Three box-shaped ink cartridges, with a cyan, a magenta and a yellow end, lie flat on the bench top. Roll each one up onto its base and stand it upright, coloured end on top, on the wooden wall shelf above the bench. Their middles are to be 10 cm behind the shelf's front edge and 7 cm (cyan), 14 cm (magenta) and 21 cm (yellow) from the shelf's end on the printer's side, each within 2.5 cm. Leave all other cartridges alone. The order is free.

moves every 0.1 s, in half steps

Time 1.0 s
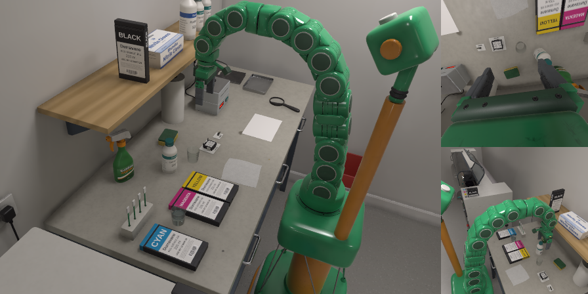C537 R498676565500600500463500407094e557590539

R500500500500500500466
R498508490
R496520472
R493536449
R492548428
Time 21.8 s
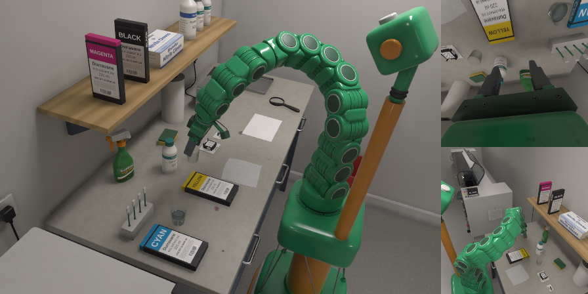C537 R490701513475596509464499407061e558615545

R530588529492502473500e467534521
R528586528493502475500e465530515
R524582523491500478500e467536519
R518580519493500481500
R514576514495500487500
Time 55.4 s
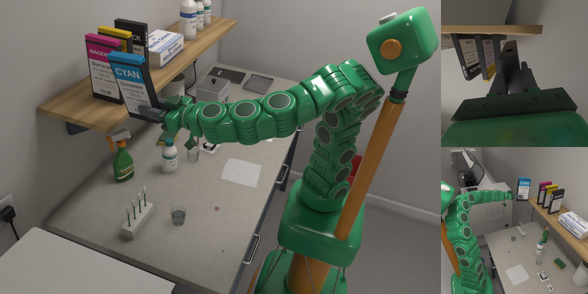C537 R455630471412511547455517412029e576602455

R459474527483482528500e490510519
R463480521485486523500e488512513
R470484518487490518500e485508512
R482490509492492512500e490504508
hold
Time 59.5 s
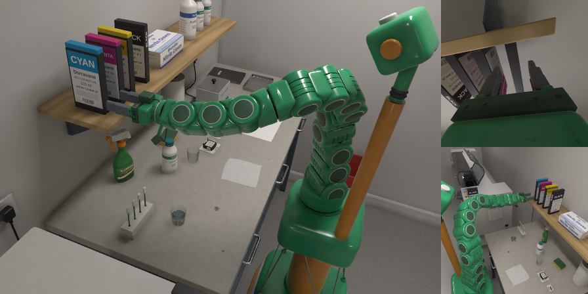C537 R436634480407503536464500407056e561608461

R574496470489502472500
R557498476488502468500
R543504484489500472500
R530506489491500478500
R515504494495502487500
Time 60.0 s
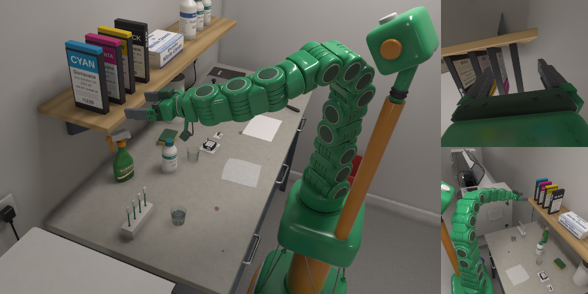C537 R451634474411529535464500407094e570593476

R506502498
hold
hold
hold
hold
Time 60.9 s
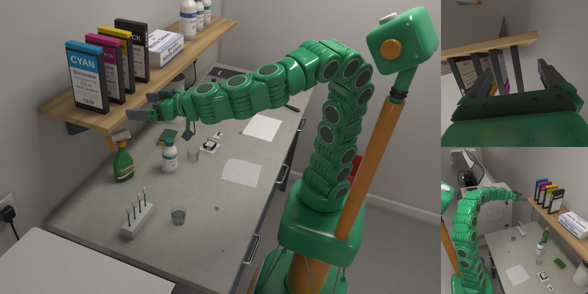C537 R451634474412531535463500407094e570593476

done
